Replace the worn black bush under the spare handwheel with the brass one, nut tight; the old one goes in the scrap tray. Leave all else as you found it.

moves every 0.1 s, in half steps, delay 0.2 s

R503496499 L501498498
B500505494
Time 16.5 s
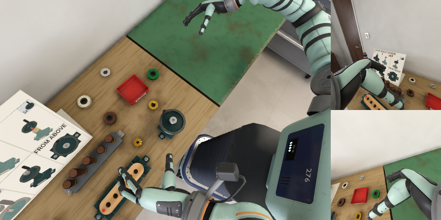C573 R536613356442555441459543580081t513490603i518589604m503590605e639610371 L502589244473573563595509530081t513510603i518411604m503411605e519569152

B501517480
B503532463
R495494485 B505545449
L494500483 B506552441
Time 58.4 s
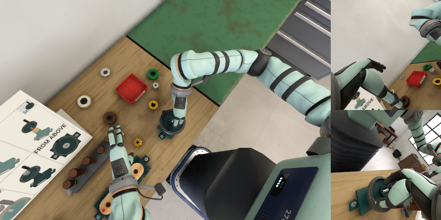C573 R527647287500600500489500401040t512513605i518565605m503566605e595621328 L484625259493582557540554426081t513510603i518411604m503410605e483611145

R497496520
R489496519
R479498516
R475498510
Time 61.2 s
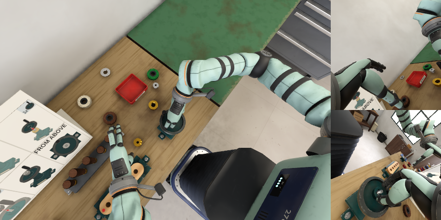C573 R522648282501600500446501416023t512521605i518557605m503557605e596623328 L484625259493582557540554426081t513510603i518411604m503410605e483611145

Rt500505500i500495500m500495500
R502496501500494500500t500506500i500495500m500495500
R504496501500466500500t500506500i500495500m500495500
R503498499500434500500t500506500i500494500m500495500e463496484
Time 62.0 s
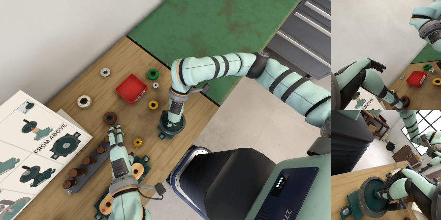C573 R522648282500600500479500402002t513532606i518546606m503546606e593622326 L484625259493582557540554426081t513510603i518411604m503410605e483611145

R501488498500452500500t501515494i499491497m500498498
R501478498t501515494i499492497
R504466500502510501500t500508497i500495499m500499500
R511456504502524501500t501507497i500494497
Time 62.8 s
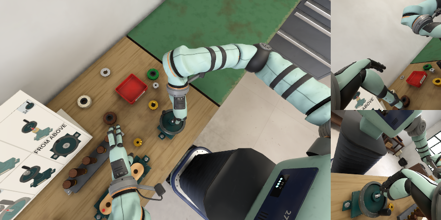C573 R527639285499600500504500400000t512538603i518543605m504543604e588613327 L483625259493582557540554426081t513510603i518411604m503410605e483611145

R588516556501536498500t502506498i499494498m500499500
R574534549499538497500t501499500i500499500m499501501
R550564532499538497500
R526588516501534498500m500501500
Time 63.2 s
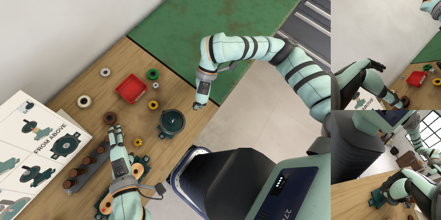C573 R545642298499600500476500403000t512538603i518544605m504543604e613616336 L484625259493582557540554426081t513510603i518411604m503410605e483611145

R511598506500532500500e545568472
R504598500500530500500
R503580499500522500500
R501558498502512501500
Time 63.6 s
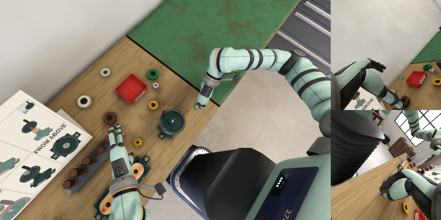C573 R550661301500600499452499412000t512536603i518544605m504544605e629627333 L484625259493582557540554426081t513510603i518411604m503410605e483611145

R501540498
R501526498
R501512498t501502500i499497499
hold
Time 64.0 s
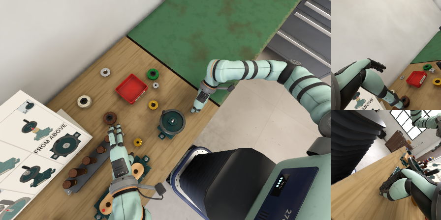C573 R550674301500600500445500416000t512536603i518544605m504545605e633635328 L484625259493582557540554426081t513510603i518411604m503410605e483611145

hold
Ri500498499
R503494499
R503478499t501496500i500504500m500505500
R503458499t501485501i500514501m500514501
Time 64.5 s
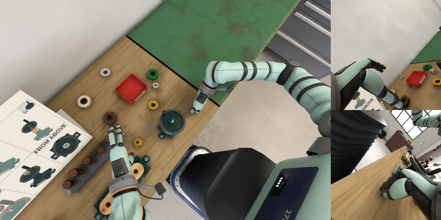C573 R550675301500600500445500416000t512536604i517544605m504545605e633636328 L484625259493582557540554426081t513510603i518411604m503410605e483611145

R501434498t501478501i501520501m500517501
R500414500t500481500i500517500m500516500
R502400501e486450525
R501396498
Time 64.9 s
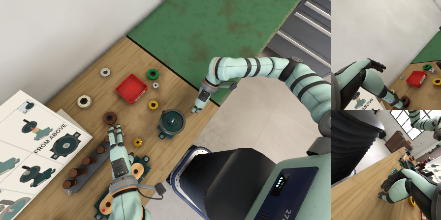C573 R550666301500600500445500416019t513525605i518556606m504556606e633631331 L484625260493582557540554426081t513510603i518411604m503410605e483611145

R496398494498498499500
R485406488498492499500i500501500
R461442473498480499500
R440480456500470500500
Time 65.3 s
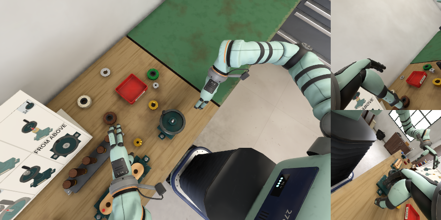C573 R550645301500600500446500416039t513514604i518565605m504566605e629619336 L484625259493582557540554426081t513510603i518411604m503410605e483611145

R427498449500466500500
R428500447500464500500
R433500449499466502500
R438498453499470502500
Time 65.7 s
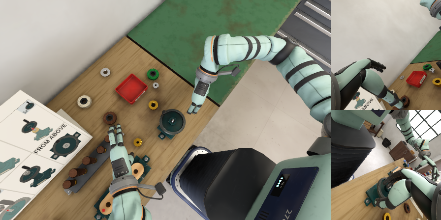C573 R538638293501600500463500407040t513513604i518566605m504566605e610615335 L484625260493582557540554426081t513510603i518411604m503410605e483611145

R454498464501476503500
R470498476501484503500e456506475
R488500491
R499498497499498502500
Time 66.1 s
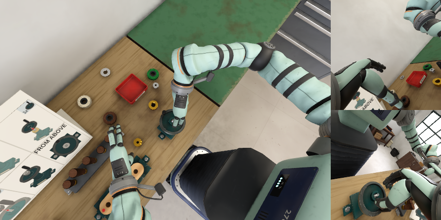C573 R524638283501600500486500401040t513513604i518566605m504566605e591614329 L483625259493582557540554426081t513510603i518411604m503410605e483611145

hold
hold
R502510501
R502522501
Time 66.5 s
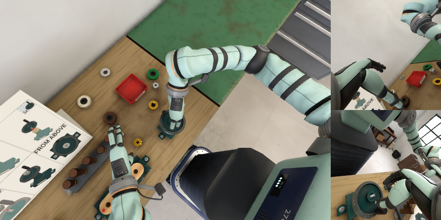C573 R522638282500600500489500401040t513513604i518566605m504566605e588615327 L483625259493582557540554426081t513510603i518411604m503410605e483611145

R502526501
R504526501
R504526501502502501500
R504524500
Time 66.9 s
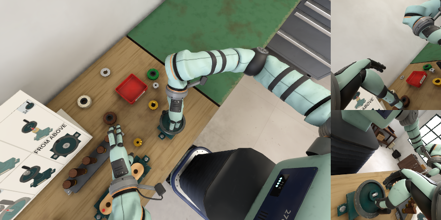C573 R522642282500600500489500401040t513513604i518566605m504566605e589618326 L483625259493582557540554426081t513510603i518411604m503410605e483611145

R503512499
hold
hold
R504498517
